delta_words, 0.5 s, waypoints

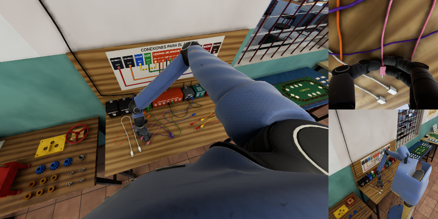R -179 883 347, -5 100 -9, 88 0 -47, 7, tips 0 -18 158, 15 7 158, -15 16 160. Base. Head -20 54. Camera 885, 0 81 58, 100 0 0

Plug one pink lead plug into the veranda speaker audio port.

R up 20 tipaway 0 close 7t500510495i500492497m500492496 B500500500
